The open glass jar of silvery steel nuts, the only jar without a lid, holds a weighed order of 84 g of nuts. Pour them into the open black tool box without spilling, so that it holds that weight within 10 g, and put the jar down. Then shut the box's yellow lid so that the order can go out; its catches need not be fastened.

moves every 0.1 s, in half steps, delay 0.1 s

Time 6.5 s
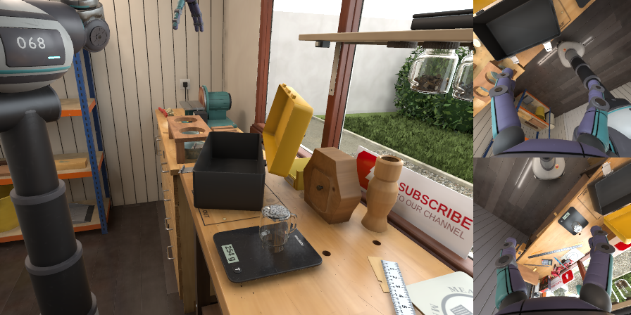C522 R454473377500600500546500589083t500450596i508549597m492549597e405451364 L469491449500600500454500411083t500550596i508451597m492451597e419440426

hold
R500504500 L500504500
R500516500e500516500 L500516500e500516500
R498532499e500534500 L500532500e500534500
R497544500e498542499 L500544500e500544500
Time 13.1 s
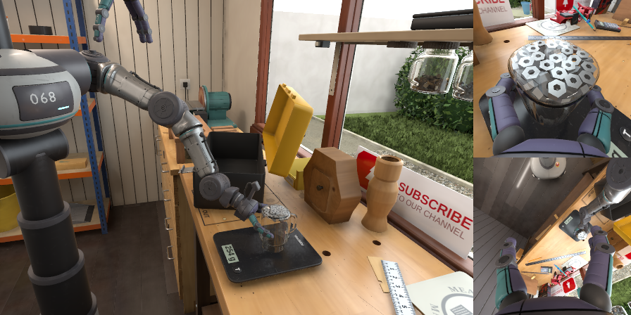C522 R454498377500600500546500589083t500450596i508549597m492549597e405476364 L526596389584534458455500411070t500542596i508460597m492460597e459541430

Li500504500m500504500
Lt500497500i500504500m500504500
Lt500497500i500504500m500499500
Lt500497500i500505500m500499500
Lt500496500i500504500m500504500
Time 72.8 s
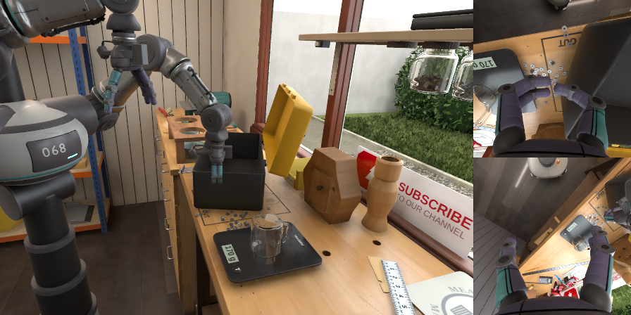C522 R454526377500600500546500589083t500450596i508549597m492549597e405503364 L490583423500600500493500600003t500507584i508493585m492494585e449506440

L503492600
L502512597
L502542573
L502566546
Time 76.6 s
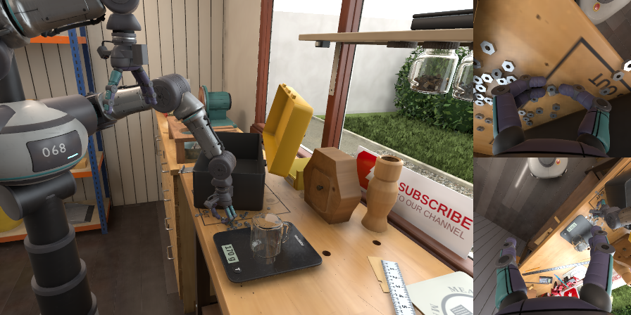C522 R454526377500600500546500589083t500450596i508549597m492549597e405503364 L493616420500600500423500563013t500513584i508489584m492488585e460529429

hold
Lt500499500i500501500m500501500
Lt500499499i500501499m500501499
hold
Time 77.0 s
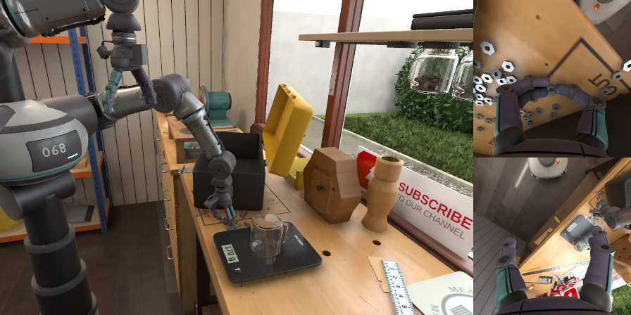C522 R454526377500600500546500589083t500450596i508549597m492549597e405503364 L493616420500600500423500563005t500508584i508492584m492491585e460529429

hold
hold
hold
L500498500
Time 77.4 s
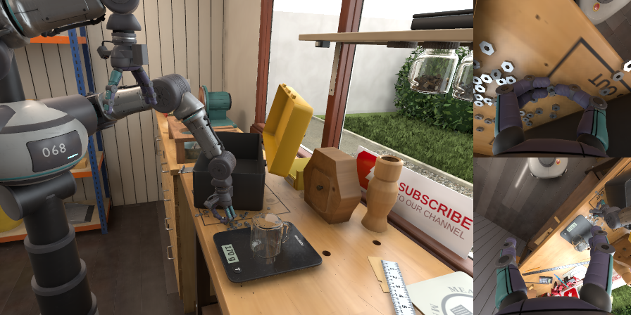C522 R454526377500600500546500589083t500450596i508549597m492549597e405503364 L493616420500600500423500563005t500508583i508492584m492491584e460529429

L500494500
L500492500
L500484500
L500452500t500499501i500501501m500502501
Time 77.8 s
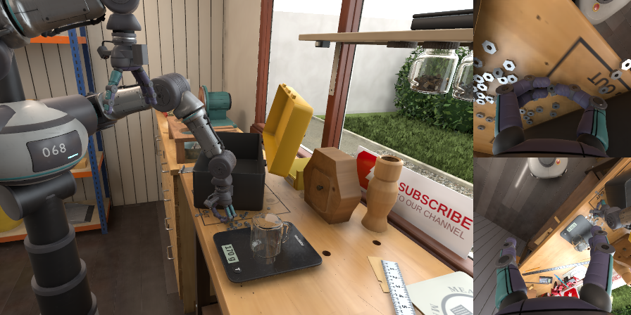C522 R454526377500600500546500589083t500450596i508549597m492549597e405503364 L493615420500600500423500563005t500508583i508492584m492491584e459529429

L500420500t500499500m500501500
L499408502
L499406502t500499500m500502500
L500408510t500498499m500502499e465446507
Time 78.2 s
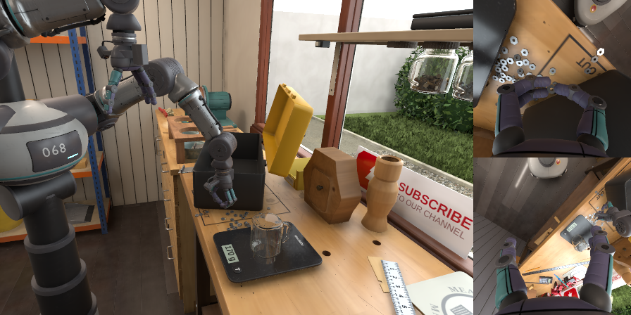C522 R454526377500600500546500589083t500450596i508549597m492549597e405503364 L493600421500600500423500563005t500508584i508493584m492492585e455518430

L500414524t500499500m500501500
L500436549t500499499i500501499
L501460574t500498499m500502499
L504482581m500502499
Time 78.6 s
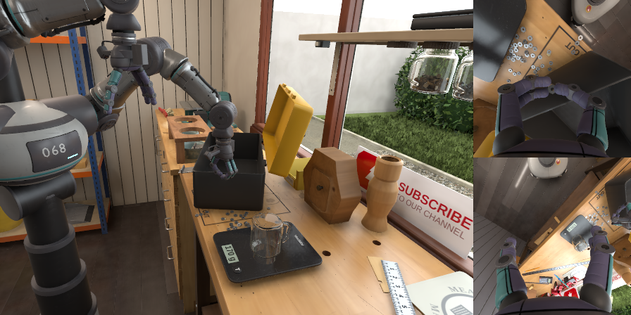C522 R454526377500600500546500589083t500450596i508549597m492549597e405504364 L493583426500600500423500563004t500508584i508493584m492492585e449507434

L502496548i500501500
hold
Lt500499500i500499501m500502500
L500500500i500499501
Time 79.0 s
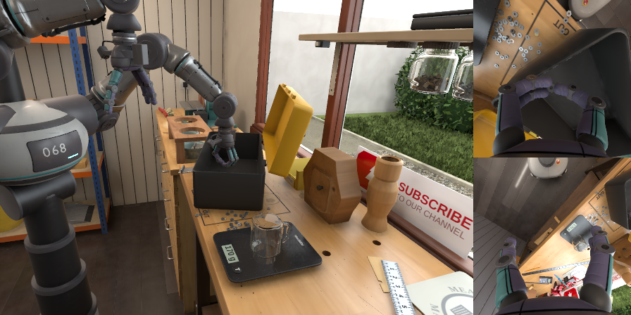C522 R454526377500600500546500589083t500450596i508549597m492549597e405504364 L494580437500600500423500563003t500507584i508494584m492492585e448506441

L499498512
L501498530t500499500m500503500
L500514544m500503499
L502538553t500499499
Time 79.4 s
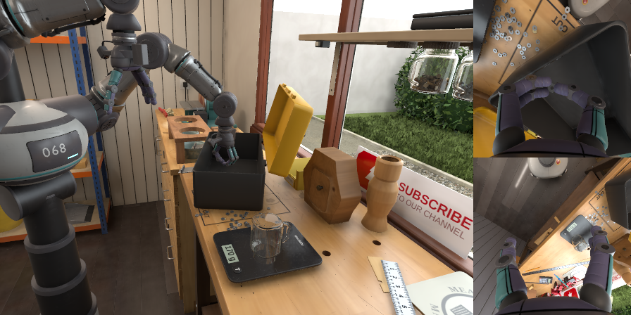C522 R454526377500600500546500589083t500450596i508549597m492549597e405503364 L494580440500600500423500563004t500508585i508494585m492492585e448505443

L500550542m500503499
L499548519m500503499
L500530503
L500512500t500498498
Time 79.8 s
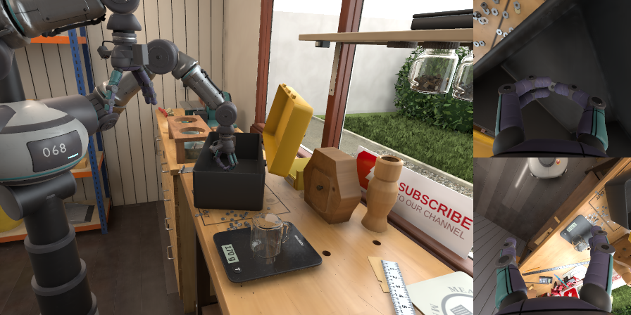C522 R454526377500600500546500589083t500450596i508549597m492549597e405503364 L494589448500600500423500563004t500508585i508494585m492493585e452510448

Lm500502498
hold
Lm500501499
Lt500503501i500497500m500496501
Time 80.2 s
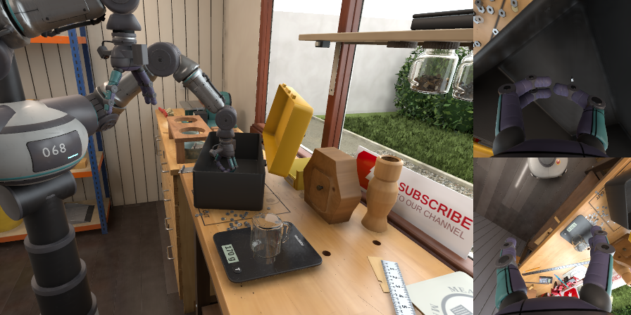C522 R454526377500600500546500589083t500450596i508549597m492549597e405503364 L494591448500600500423500563001t500507583i508494585m492495584e453511448

Lt500506501i500495500m500493501
Li500495500
hold
hold
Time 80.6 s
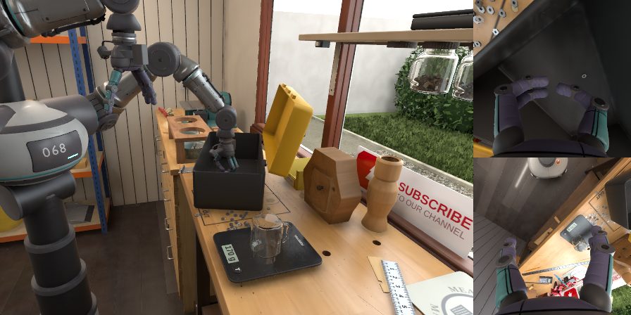C522 R454526377500600500546500589083t500450596i508549597m492549597e405503364 L494591448500600500423500563010t500511584i508490585m492490585e453511448

hold
hold
hold
L500482500500504500500
L499462494500510500500
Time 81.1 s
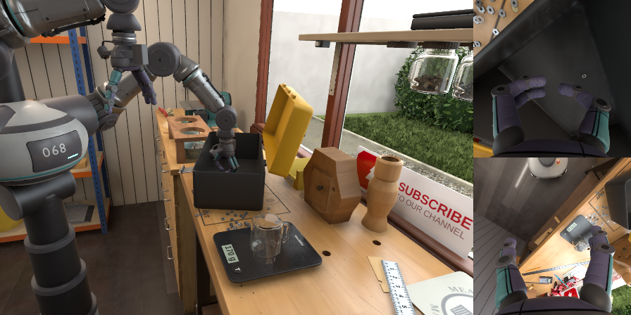C522 R454526377500600500546500589083t500450596i508549597m492549597e405503364 L494591448500600500423500563013t500512584i508488585m492488585e453511448

L497448473500524500500
L498446447500540500500
L497464422500552500500
L496490409500556500500
